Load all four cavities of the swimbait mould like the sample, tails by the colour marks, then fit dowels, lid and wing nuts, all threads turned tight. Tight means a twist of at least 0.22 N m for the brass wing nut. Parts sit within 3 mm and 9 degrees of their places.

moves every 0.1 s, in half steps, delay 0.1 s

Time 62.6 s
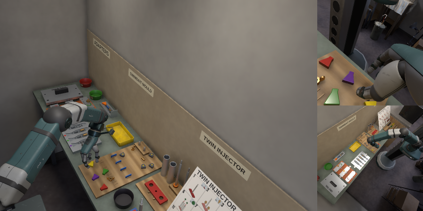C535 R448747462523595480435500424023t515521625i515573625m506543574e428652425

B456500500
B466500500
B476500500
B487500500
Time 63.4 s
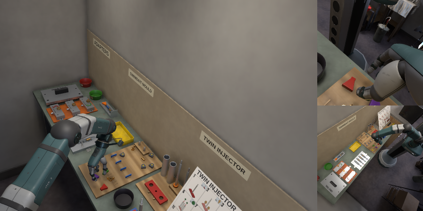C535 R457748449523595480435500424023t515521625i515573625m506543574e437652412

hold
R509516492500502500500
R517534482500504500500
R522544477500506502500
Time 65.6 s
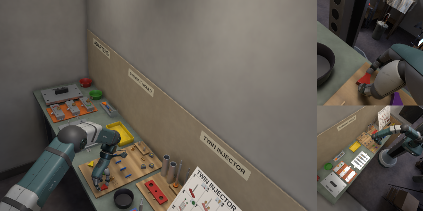C535 R462760444522595479432500427013t515528625i515569625m506543569e442658412

hold
R500498500m500500497
R500490500
R498482498502502498500m500500497
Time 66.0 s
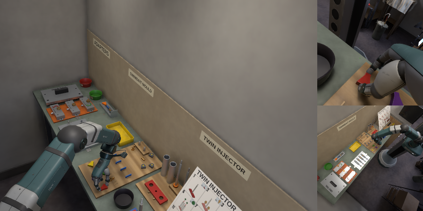C535 R462760444522595479432500427013t515528625i515569625m506543566e442657412

R497476497503512487500
R497476495507526474500
R496482493512544461500m500501499
R496490493517558453500
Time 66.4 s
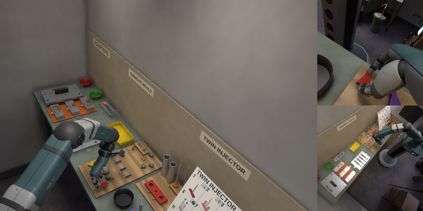C535 R462755444531593479424512437013t515528625i515569625m506543564e441651410

R498494492519566453500
R500494492519570457500
R502494491522574460500
R503492493525576464500
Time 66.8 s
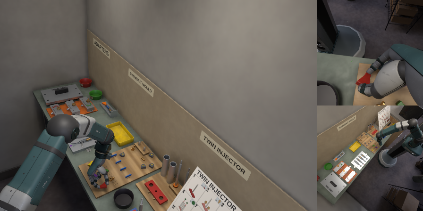C535 R462754442550581469414549489014t515528625i515569625m506544563e438638404

R505492493526578470500
R507492494527580474500
R509490494528582478500
R509490492529584482500
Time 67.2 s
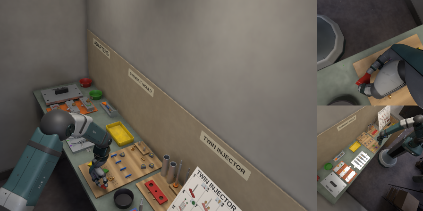C535 R463752440544578456436562545014t515528625i515569625m506544563e437629396

R509490492532584487500
R510488492535584491500
R510486490536586494500
R510488488536586498500
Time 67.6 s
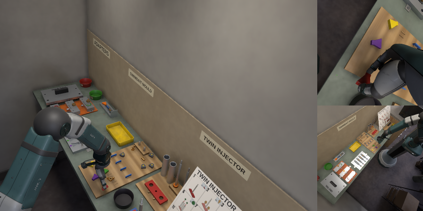C535 R464750438522587455483549586014t515528625i515569625m506544563e437621388

R511488485539584502500
R511488485542584505500
R511488483545582509500
R510490481548580512500
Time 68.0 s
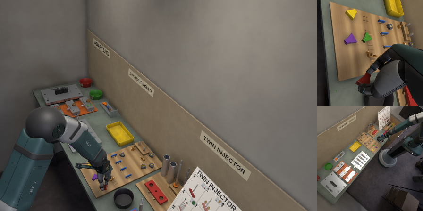C535 R465748436500596473531526591014t515528625i515569625m506544563e437616381

R510490479548576514500t500509498m500501500
R510492478547568517500
R508494482540554514500
R505498487531538512500
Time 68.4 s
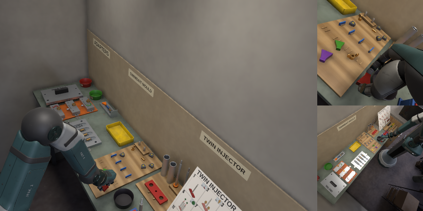C535 R466746433485598512573504568014t515528625i515569625m506545563e437613376

R505500493518522506500
hold
hold
hold
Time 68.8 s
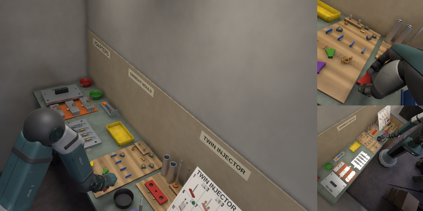C535 R467746432483595525582500558014t515528625i515569625m506545563e438614376

B502500500
B508500500
B517500500
B526500500
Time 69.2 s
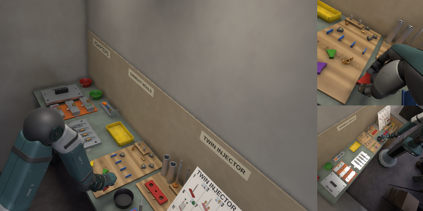C535 R466746434483595525582500558014t515528625i515569625m506545563e437614377

B534500500
B542500500
B550500499
B556500499
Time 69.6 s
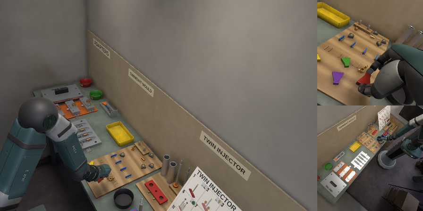C535 R457746447483595525582500558014t515528625i515569625m506545563e429614388

R498500500 B561500499
B566500500
B569500500
B571500500
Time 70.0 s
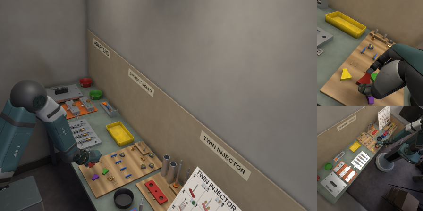C535 R441746468483595525582500558014t515528625i515569625m506545563e415613409

B572500499
B572500499
B571500499
B569500500
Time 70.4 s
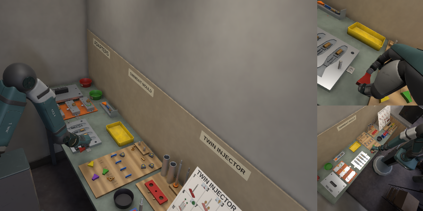C535 R424746493483595525582500558014t515528625i515569625m506545563e397613433

B565500500
B560500500
B555500499
B548500499
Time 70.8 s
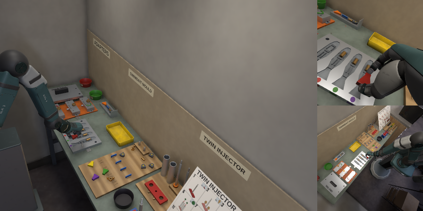C535 R409746515483596524582500557014t515528625i515569625m506545563e382613456

B541500500
B533500500
B525500500
B516500500
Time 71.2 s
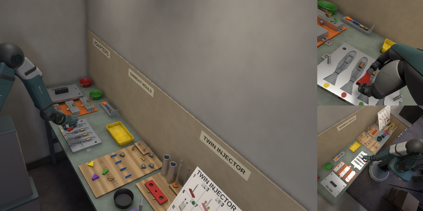C535 R399746529483596524582500557014t515528625i515569625m506545563e370613473

hold
hold
hold
hold
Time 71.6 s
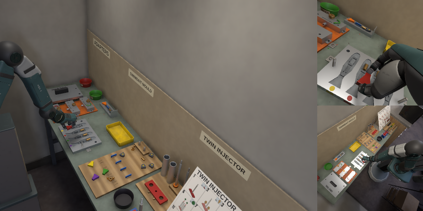C535 R398746530483595525582500557014t515528625i515569625m506545563e369613474

hold
R497518503500500502500
R493536506
R492546510502500502500
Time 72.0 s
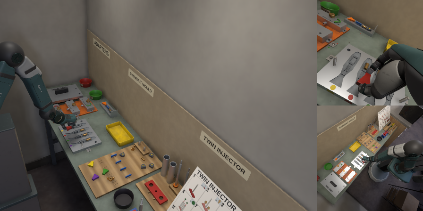C535 R397749531482595525582500557014t515528625i515569625m506545563e371616477

R493546508502500502500
R495538503
R498528500
R500516500
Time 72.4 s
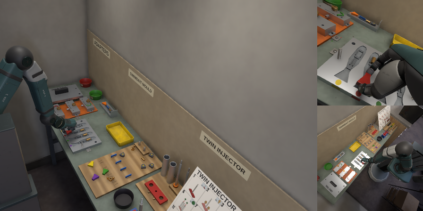C535 R396757532482595525582500557014t515528625i515569625m506545563e374621483

hold
hold
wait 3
R500502500
R500504500
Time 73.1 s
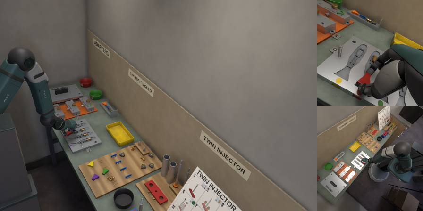C535 R396758532482595526582500557014t515528625i515569625m506545563e375623485

R500506500
R500506500
R500504500
R500502500
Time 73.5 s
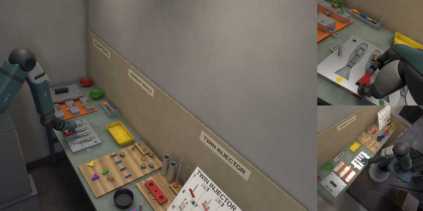C535 R396760532482595525582500557015t515528625i515570626m506545563e375624486

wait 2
Rt500505499i501495499
Rt500499500i500499500
Rt500498500i500502500
Rt500496500i500504500
Rt500495500i500504500
hold
Rt500496500i500499500
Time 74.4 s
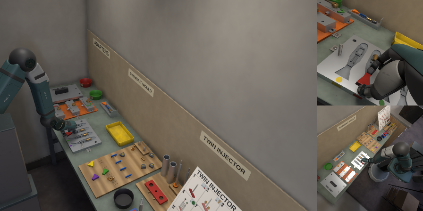C535 R396760532482595525582500557019t515525625i515573626m506545563e375624486

Ri500499500
R500496500
R500486500
R510478510t500505500i500494500m500498511
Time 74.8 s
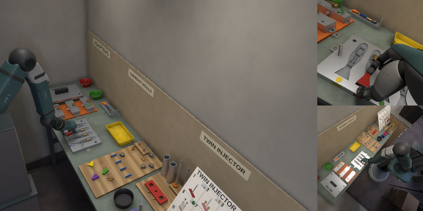C535 R396759532482595525582500557023t515521624i515573626m506545563e375624486

R526476525498500498500
R548478545495498497500t500505500i500494500
R569480563495498495500t500505500i500495500
R579484575495498495500t500504499i500495499
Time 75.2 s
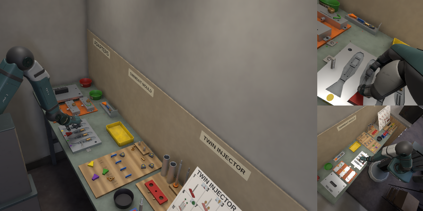C535 R403754539483596523581500558013t515526624i515567626m506543574e374621483

R584484578495496495500t500502500i500498500
R586484578494496493500
R586484578494496493500
R586484578495494495500
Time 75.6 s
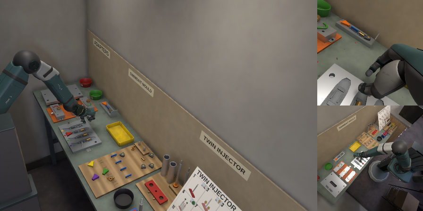C535 R423751557486597518579500561010t515529624i515564626m506543574e380628487

R586484578495494495500
R586484576495494495500
R581486573495494495500
R571488563497494495500
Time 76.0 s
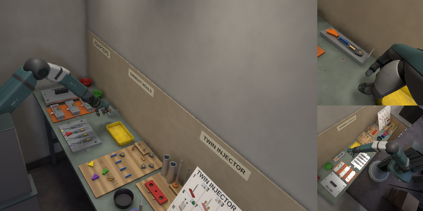C535 R441748573488599512577501564010t515529624i515564626m506543574e387639492

R556490549499496496500
R535492531499498496500
R515496513
hold
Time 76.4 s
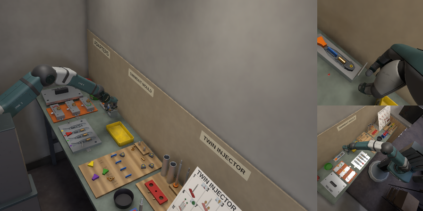C535 R449746580490599511575501566010t515529624i515564626m506543574e390645495

hold
hold
R500500500500500500500 B498500500
B491500500
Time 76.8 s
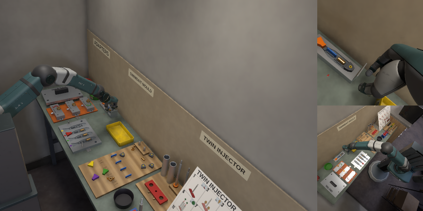C535 R449746580490599511575500566010t515529624i515564626m506543574e390646495

B482500500
B471500500
B462500500
B454500501
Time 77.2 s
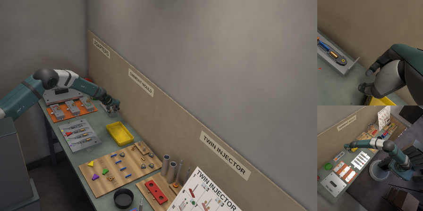C535 R454746573490599511575500566010t515529624i515564626m506543574e394646490

B447500501
B441500501
B436500501
B432500501
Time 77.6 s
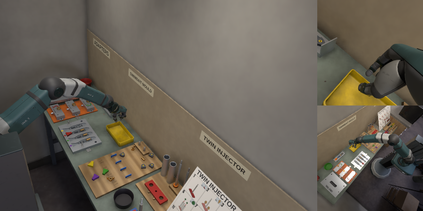C535 R469746552490599511575500566010t515529624i515564626m506543574e410646466

B429500501
B429500500
B430500500
B432500501
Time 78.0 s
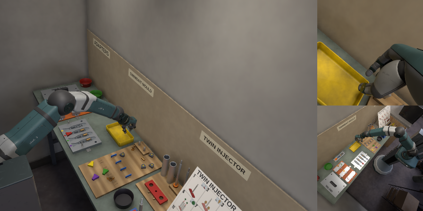C535 R484746530490599511575500566010t515529624i515564626m506543574e423646448

B435500501
B440500501
B446500500
B454500500
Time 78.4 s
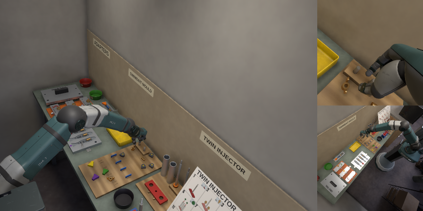C535 R501746506490599511575500566010t515529624i515564626m506543574e442646421

B462500500
B471500500
B480500500
B491500500
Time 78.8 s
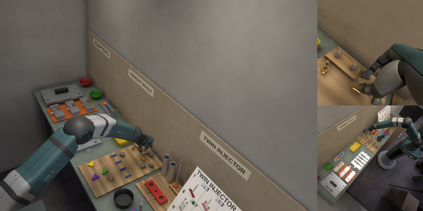C535 R508746496490599511575500566010t515529624i515564626m506543574e448646412

hold
hold
hold
hold
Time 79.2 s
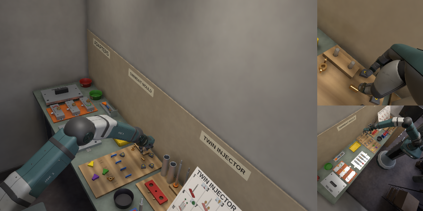C535 R508746496490599511575500566010t515529624i515564626m506543574e450646410

hold
hold
R498520500
R496542501500498500500
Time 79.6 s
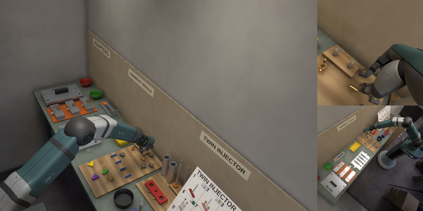C535 R508748495490599511575500566010t515529624i515564626m506543574e450646410

R497556503498496498500
R497556503
R498548500
R498534500
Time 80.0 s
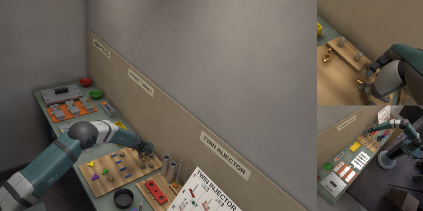C535 R508758496491599509574501568010t515529624i515564626m506543574e451652412

R500518500
R500508500
hold
Rt500505500i500494500
hold
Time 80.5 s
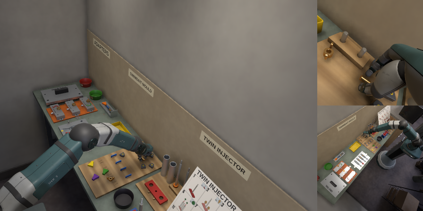C535 R508761496491599510574500568009t515529625i515564626m506543574e452655413

Rt500505500i501493500
Rt500505500i501491499
Rt500505500i501491499
Rt500501500i501494499
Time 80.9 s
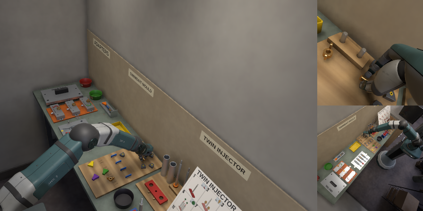C535 R508761496491599510574500568001t515535625i516559627m506543574e452655413

Rt500504498i501492497
Rt501509497i502489496m500500497
Rt501512496i502488495
Rm500500497
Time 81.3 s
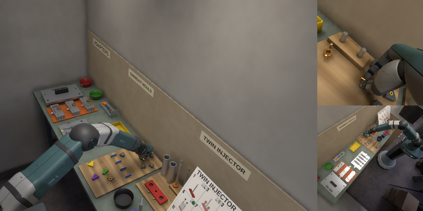C535 R508761496491599510574500568000t515535625i516556626m506543572e452655413

Rm500500497
Rm500500497
Rm500500497
R498500500500498498500
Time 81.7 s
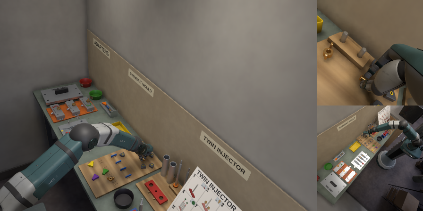C535 R508761496491599510574500568000t515535624i516557626m506544569e452655413

R498500500495490495500i502488496m500500497
R498502502490480490500
R497502505486470484500
R495502503484466481500m500500497
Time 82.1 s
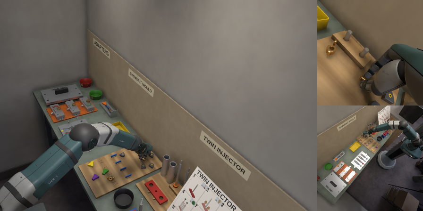C535 R508761496495600504567500575000t515535624i516556626m506544566e452655414

R495502503485462479500
R495502503485462477500
R494504501488468480500m500501499
R494504501492474483500
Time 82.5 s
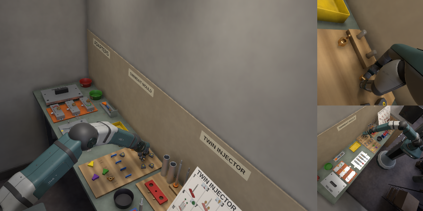C535 R508761496513599494542500591000t516535624i516556626m506544563e451655415

R496504499496486491500
hold
hold
Rt501508497i502491497
Rt500503499i500497499
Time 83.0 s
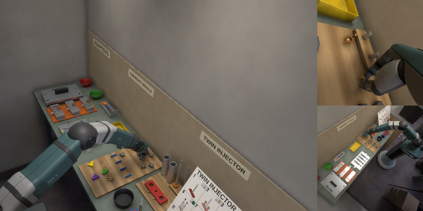C535 R507761496518598493537500593000t516536624i516557626m506545563e450655415

Rt500499500i500501500
Rt500497500i500503500
Rt500495500i499505500
Rt500494500i499508500m500499505
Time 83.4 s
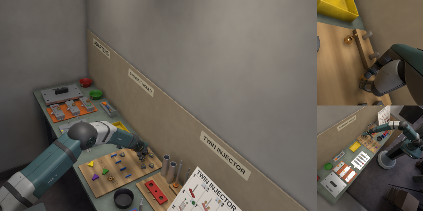C535 R507761496518598493537500593003t516533624i516558626m506545563e450655415

Ri499509500m500499504
Rm500499508
R500500500i499507500
R500492500t499498500m500501504
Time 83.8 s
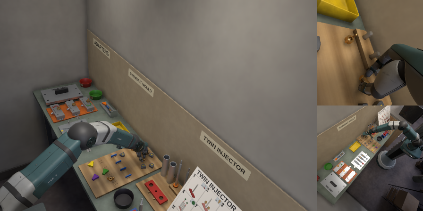C535 R507761496518598493537500593009t515529624i515564625m507543570e450655415

R498482498t500499500i500504500m500500502
R475474487t500498500m500500502
R447474472501500504500t500495500i500503500
R417476456503502505500t500493500i500504500m500500502
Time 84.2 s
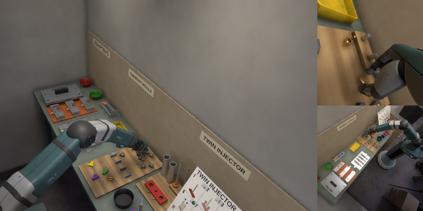C535 R505758495517598493537500593013t515528624i515569625m507543573e449651414

R397480448504502507500t500494500
R384484453502498508500
R376488463502494508500
R372490474502492508500
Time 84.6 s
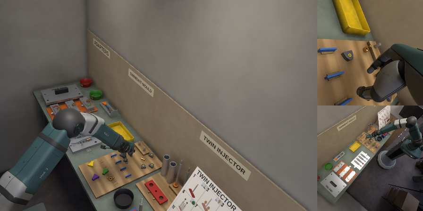C535 R482754485512599496536499593022t515521624i515573625m507543575e437633409

R369490481500488508500
R370490485499486506500
R377490488499486506500
R398492491501488506500
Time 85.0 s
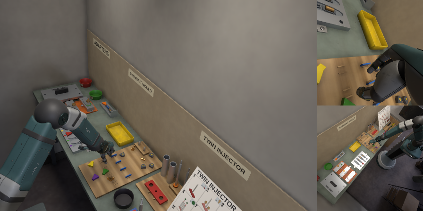C535 R458752481509600498529500596022t515521624i515573625m507543575e429627407

R423494494501492504500
R456498497498494502500
R482500500
hold
